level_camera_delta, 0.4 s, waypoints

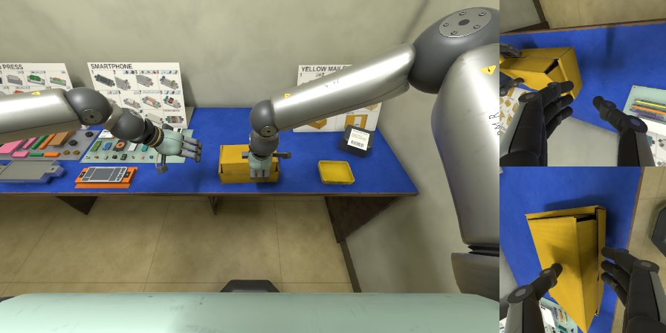R 31 538 429, -2 92 40, 5 40 -92, 60, tips 0 -41 145, 23 36 146, 0 36 146, -23 36 147. L -204 487 433, 40 85 35, -92 35 20, 30, tips 0 25 145, 23 -23 146, 0 -23 147, -23 -22 146. Base. Head 0 52. Camera 642, 0 79 61, 100 0 0

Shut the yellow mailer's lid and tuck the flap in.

R500512494487500499499t500503499i500501500m500501500r500500500 L500501501500500500501t500501501i500500500r500500500 B500500500
